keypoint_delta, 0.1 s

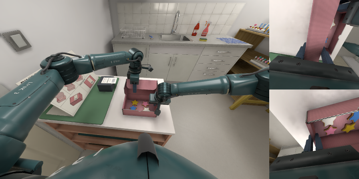R 142 476 362, 4 94 35, -100 1 9, 9. L 4 389 426, 0 100 -2, -10 -2 -100, 46. Base. Head 6 43. Camera 534, 0 69 73, 100 0 0

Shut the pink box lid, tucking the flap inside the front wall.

R500500500511500497489500499 L500501500501500506500499497 B500500500
